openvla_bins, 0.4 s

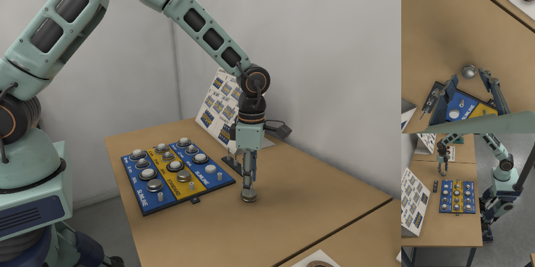R 135 133 654, 6 91 40, -32 40 -86, 62. Base. Camera 435, -6 -91 -40

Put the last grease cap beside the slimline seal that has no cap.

128 142 134 128 128 128 114 128 128 128
